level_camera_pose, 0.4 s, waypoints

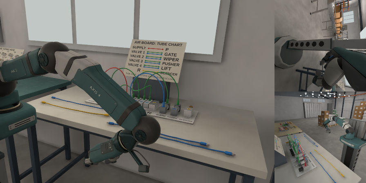R -103 428 591, -14 78 61, -98 0 -22, 10, tips 18 30 106, 18 64 108, 7 44 74. Base. Camera 502, 1 29 96, 100 -4 0
R474607398486578561402500478010t500500500i500500500m500500500 B500500500

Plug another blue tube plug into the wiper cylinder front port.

R474607398486578561402500479009 B536504619
